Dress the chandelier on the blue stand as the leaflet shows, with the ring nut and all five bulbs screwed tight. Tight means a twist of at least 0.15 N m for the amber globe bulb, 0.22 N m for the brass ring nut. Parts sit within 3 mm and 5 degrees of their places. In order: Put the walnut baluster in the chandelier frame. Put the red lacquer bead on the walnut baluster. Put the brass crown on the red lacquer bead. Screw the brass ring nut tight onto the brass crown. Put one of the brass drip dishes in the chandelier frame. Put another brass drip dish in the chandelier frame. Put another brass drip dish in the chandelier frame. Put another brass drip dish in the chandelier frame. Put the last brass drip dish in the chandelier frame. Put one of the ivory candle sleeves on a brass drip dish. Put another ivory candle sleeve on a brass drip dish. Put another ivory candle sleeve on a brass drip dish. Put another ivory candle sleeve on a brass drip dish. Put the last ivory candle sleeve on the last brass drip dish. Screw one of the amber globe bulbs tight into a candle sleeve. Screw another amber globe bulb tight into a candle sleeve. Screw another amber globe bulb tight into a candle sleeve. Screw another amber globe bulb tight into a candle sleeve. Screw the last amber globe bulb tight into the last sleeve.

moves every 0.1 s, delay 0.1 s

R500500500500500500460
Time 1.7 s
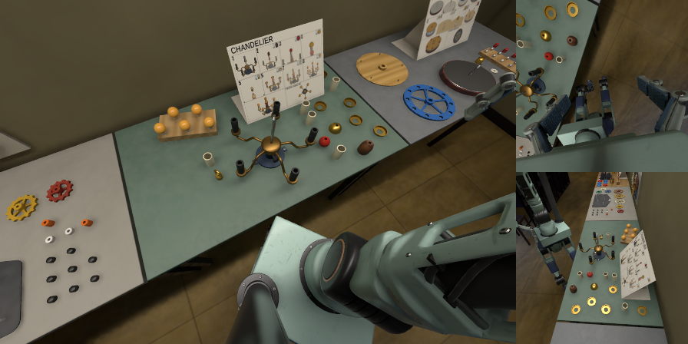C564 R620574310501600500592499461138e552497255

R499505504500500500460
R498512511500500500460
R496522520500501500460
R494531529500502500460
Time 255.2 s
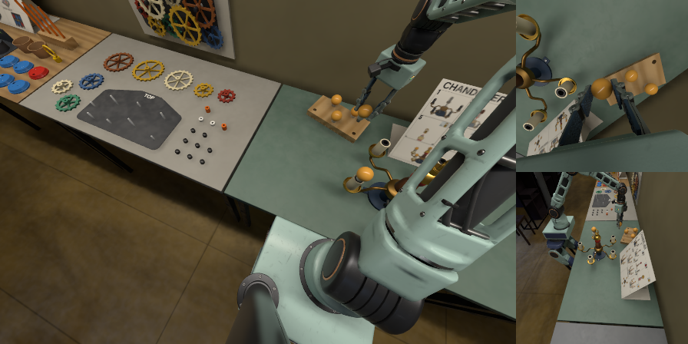C564 R591620366500600501437499577043e567513292

R527486457499491500500
R525488461499492500500
R521490467499494500500
R515492477499496500500
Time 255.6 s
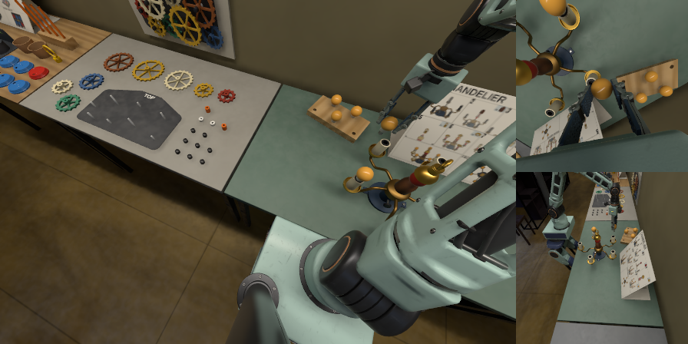C564 R602615349500600501427500569043e568506279

R510495485499497500500
R505498492
hold
hold
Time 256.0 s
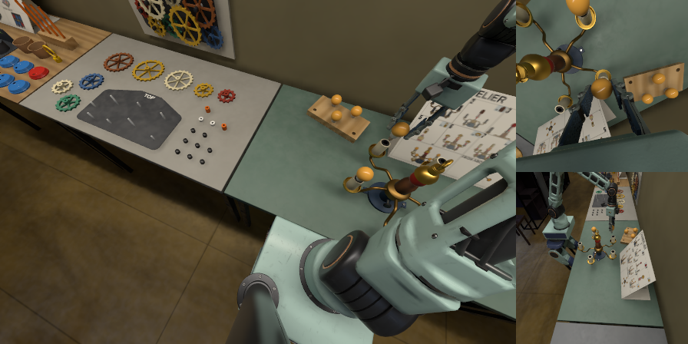C564 R606613343500600500425500566043e568504274

hold
hold
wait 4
R504506504
R507513508
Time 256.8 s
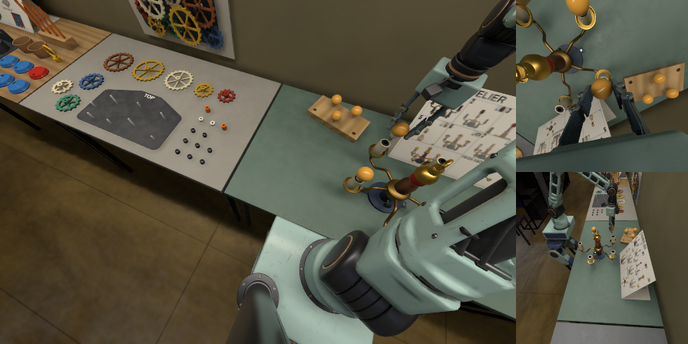C564 R606613343500600500425500566043e568504274

R506516508
R504514505
R502512502
R501511501
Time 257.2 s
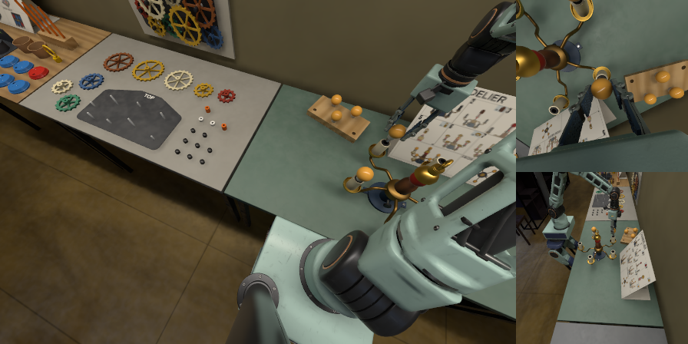C564 R608620346500600499425500566043e571507279

R500510500
R500509499
R500506500
hold
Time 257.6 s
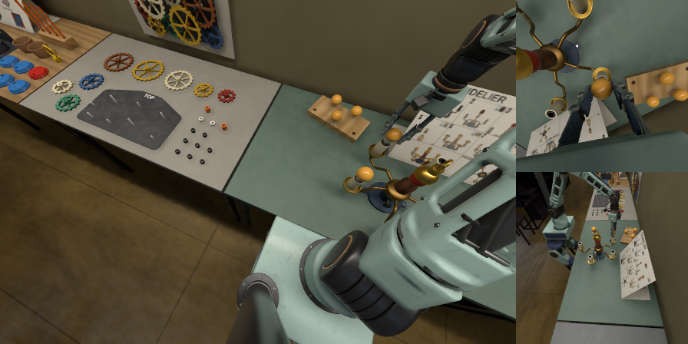C564 R608624346500600500425500566043e573509280

hold
R501501501500522500500
R501501501500545500500
R501502501500554499500
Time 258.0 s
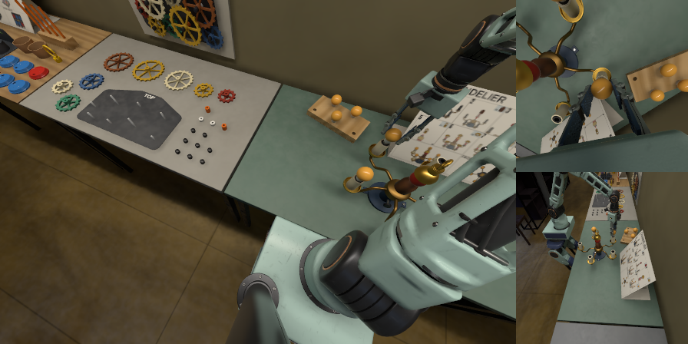C564 R608624346500600500441500581043e572508281

R501502501500556499500e488500509
R501502501500556499500
R501502502500556499500
R501502502499555500500
